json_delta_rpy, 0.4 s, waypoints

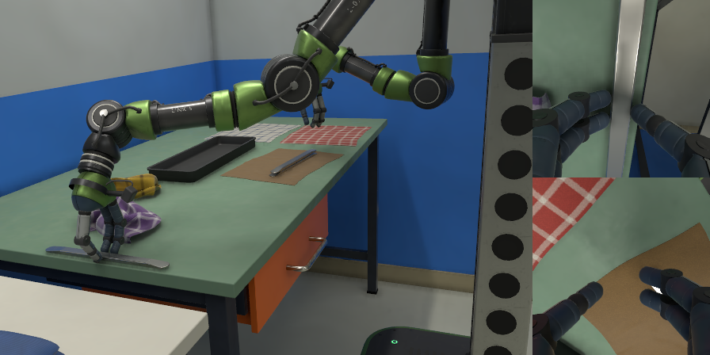R 456 -322 897, 0 0 -100, -79 61 0, 33, tips 0 -26 146, 12 25 147, -12 24 146. L 593 562 817, 0 0 -100, 0 100 0, 18, tips 0 18 145, 12 -18 147, -12 -18 147. Base. Camera -39 1265 1204, 37 -89 -28, -93 -37 -5

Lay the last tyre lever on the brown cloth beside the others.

{"right": {"position": {"x": 0.1, "y": 0.2, "z": 0.1}, "grip": 0.27, "thumb": {"thumb_x": 0.0, "thumb_y": -0.1, "thumb_z": 0.1}, "index": {"index_x": 0.0, "index_y": -0.1, "index_z": 0.1}, "middle": {"middle_x": 0.0, "middle_y": 0.2, "middle_z": 0.0}}, "left": {"position": {"x": -6.9, "y": 7.1, "z": -1.1}, "rotation": {"roll": 0.0, "pitch": 0.1, "yaw": 0.0}, "grip": 0.03, "thumb": {"thumb_x": 0.0, "thumb_y": -3.8, "thumb_z": -1.0}, "index": {"index_x": 0.0, "index_y": 3.3, "index_z": -1.6}, "middle": {"middle_x": 0.0, "middle_y": 4.4, "middle_z": -1.2}}, "base": {"forward": -0.1, "left": 0.0, "turn_left": 0.0}}
